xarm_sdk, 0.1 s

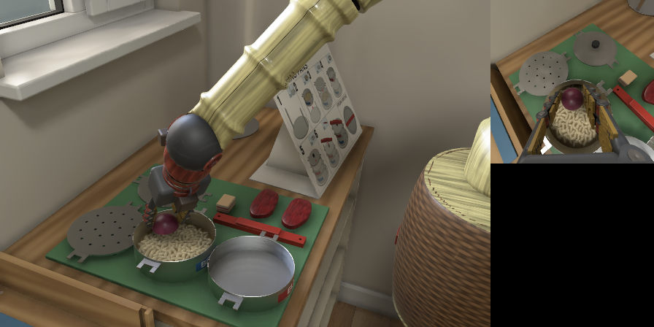R 593 343 94, 48 -27 -83, -50 -87 -1, 48. Base. Camera 119 876 626, 42 -75 -51, -87 -50 2
arm.set_servo_cartesian([593.1, 342.6, 94.1, -179.4, -33.6, -30.0])
arm.set_gripper_position(311)
base.move(0.0, 0.0, 0.0)

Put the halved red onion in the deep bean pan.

arm.set_servo_cartesian([594.2, 342.8, 73.9, -179.3, -33.7, -30.0])
arm.set_gripper_position(275)
